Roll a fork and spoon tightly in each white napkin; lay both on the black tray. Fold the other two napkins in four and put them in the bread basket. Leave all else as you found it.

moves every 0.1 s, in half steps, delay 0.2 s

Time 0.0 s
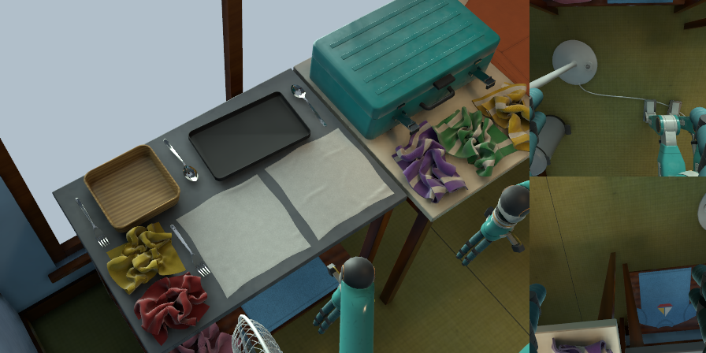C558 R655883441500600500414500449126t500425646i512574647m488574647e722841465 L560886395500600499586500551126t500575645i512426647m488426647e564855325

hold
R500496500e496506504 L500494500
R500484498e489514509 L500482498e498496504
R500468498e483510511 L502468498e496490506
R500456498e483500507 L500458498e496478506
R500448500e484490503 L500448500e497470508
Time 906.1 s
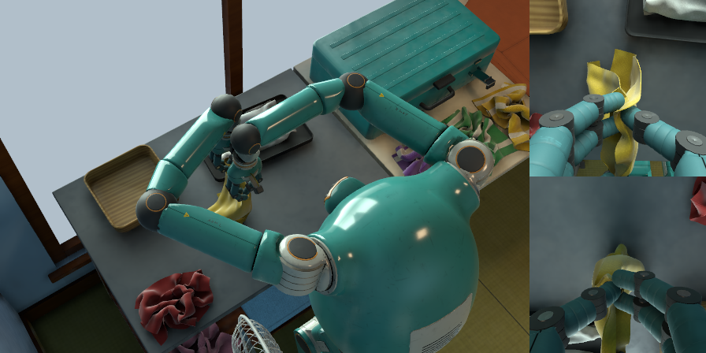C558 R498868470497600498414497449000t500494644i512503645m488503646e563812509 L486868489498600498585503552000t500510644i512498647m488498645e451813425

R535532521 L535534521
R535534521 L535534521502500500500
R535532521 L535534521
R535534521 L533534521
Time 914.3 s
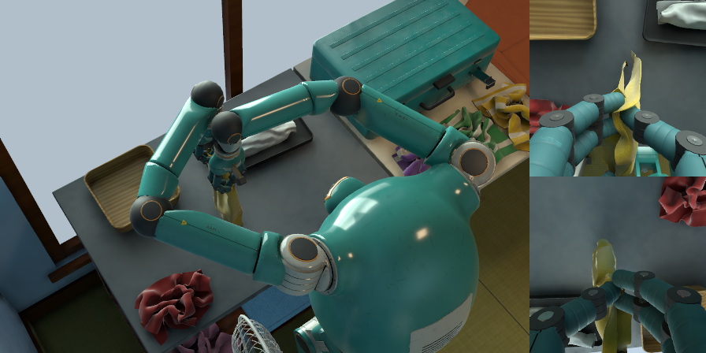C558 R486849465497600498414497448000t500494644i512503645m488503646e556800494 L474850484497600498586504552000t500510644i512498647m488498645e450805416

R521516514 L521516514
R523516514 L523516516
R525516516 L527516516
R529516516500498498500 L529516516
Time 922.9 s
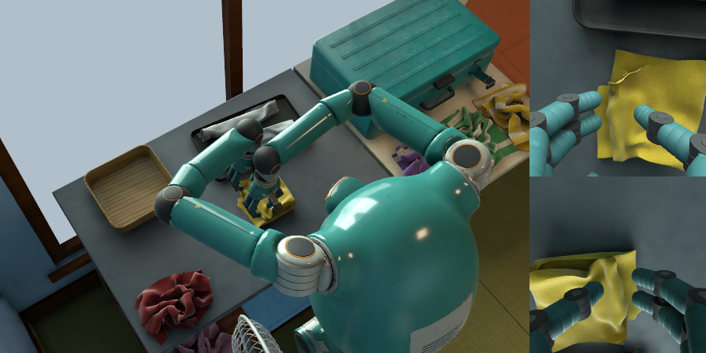C558 R510900476498600499414497448024t500479645i512521647m488520647e572830517 L498900495497600498586504552028t500523645i512477647m488478647e457830436

R521496510500490500500 L504496502t500504500i500496500m500496500
R545490520500480500500 L506492504t500506500i500495500m500494500
R564484527498472500500 L510488507i500495500
R572482530498466500500e561478547 L512486507502500500500
R574484532500462500500 L512488507
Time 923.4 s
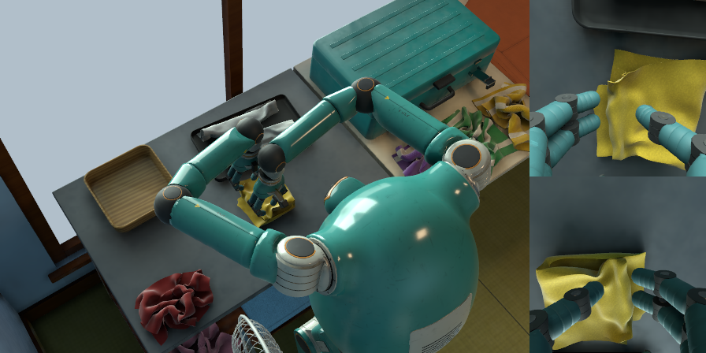C558 R514899478498600499418497442024t500479645i512521647m488520647e576829521 L498899496497600498586503552034t500526645i512475647m488475647e458829437

R570486531500462500500 L514492505
R564492529500462498500 L516496505
R558494529500462498500 L517498507
R554496526500462498500 L519500508
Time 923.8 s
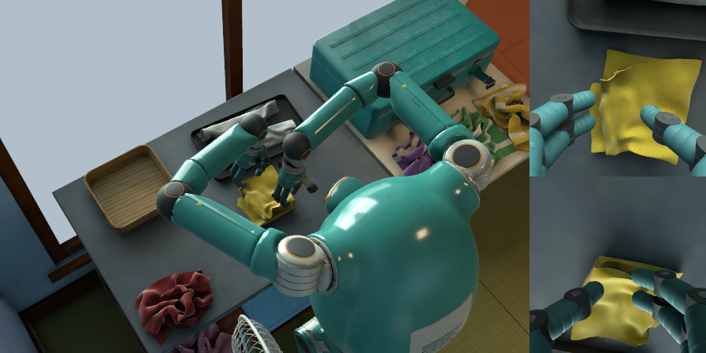C558 R530895484498600497436496423024t500479645i512521647m488520647e589825530 L501897497497600499586503552040t500529645i512472647m488472647e459828438

R552496524500462500500 L522500506
R550496524500462500500 L526500504
R548496524500462500500 L528500502
R544496523500464498500 L528500502
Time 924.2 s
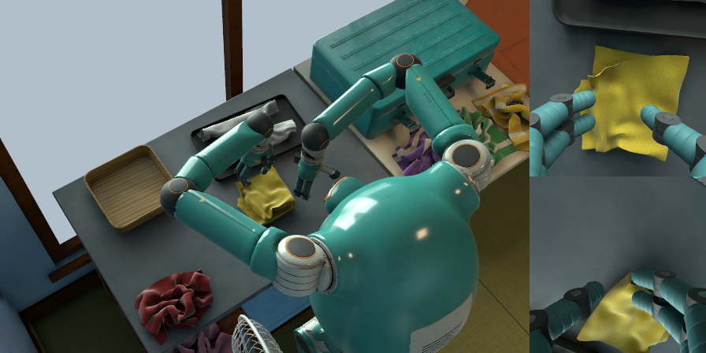C558 R542894490499600497461497408024t500479645i512521647m488520647e601823535 L505897499497600499586503552040t500529645i512472647m488472647e461829441

R544498523500464498500 L526500502
R544498523500462500500 L524500500
R544500525500462500500 L524502500
R544500527500462500500 L524502500
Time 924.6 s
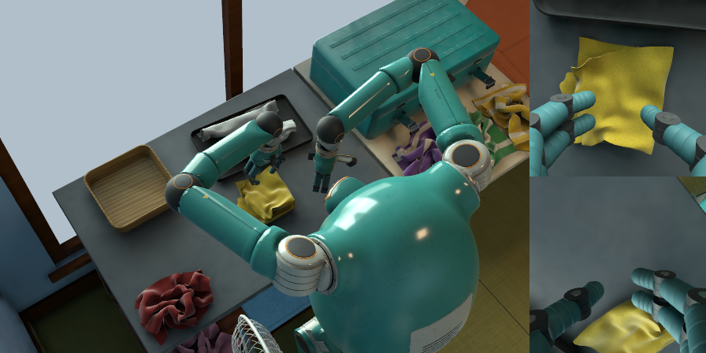C558 R552893495500600497488497401024t500479645i512521647m488520647e612821538 L511897499497600499586503552040t500529645i512472647m488472647e463829444

R542500527500462500500e548482504 L522504500
R542500527500462500500 L522504500
R542500527502462500500 L520506498
R542500525500462498500 L520506498
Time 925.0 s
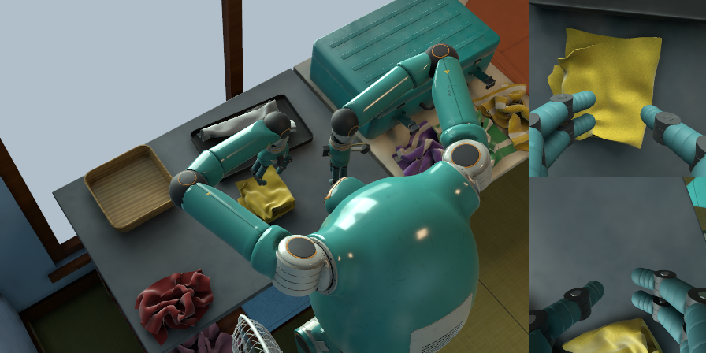C558 R562893500500600497516497401024t500479645i512521647m488520647e623818540 L516897499497600499586503552040t500529645i512472647m488472647e465830447

R540500525500464498500 L520508498
R533500521500470500500 L516508497
R523500514500478500500 L512506497
R513500507 L506504498
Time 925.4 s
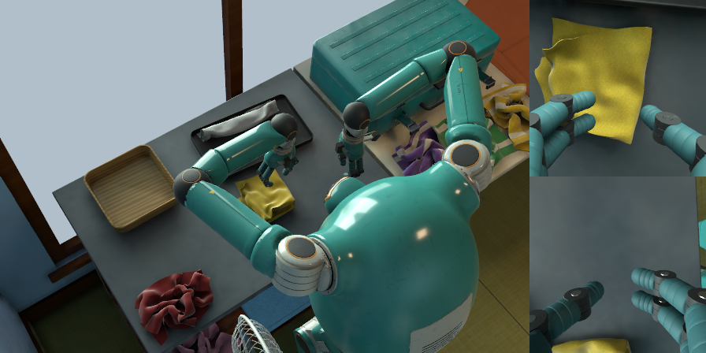C558 R571893506502600497543497410024t500479645i512521647m488520647e634816540 L520898499497600499586503552040t500529645i512472647m488472647e467831449

hold
R500500500500500500500
hold
L502502500t500497500i500503500m500503500
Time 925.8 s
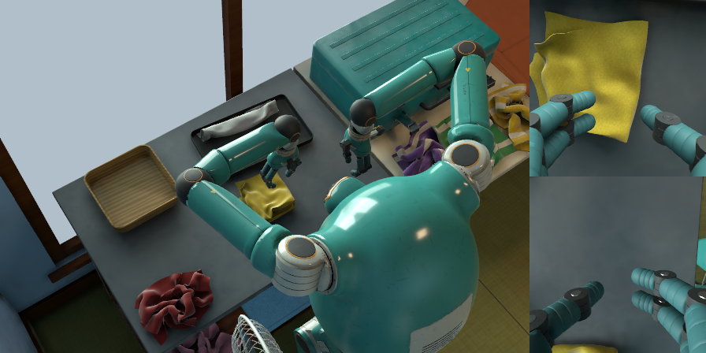C558 R574893508502600497552497414024t500479645i512521647m488520647e638815539 L522899498497600499586503552040t500529645i512472647m488472647e468832450

L508510503498500502500t500494499i500505499m500505499
L512522505496500504500t500497500i500502500m500503500
L515536507496500506500t500493498i500506499m500506499
L516544505495500508500t500501500i500499500m500499500
L510548503496500506500i500499500m500499500
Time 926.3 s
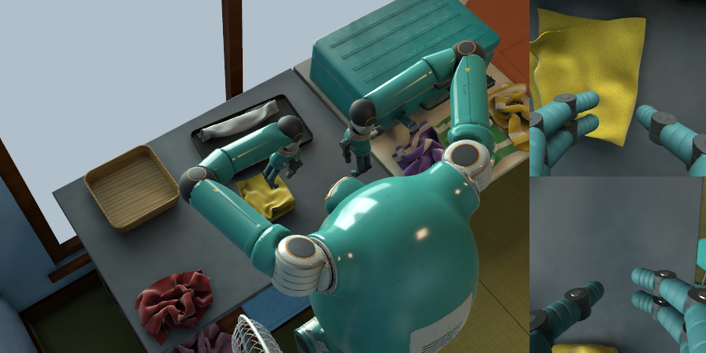C558 R574893508502600497552497414024t500479645i512521647m488520647e638815539 L524902499495600497585506552033t500525645i512475646m488476646e470833451

L500546502t500503501
L498540500500500502500
L496528498
L498516498
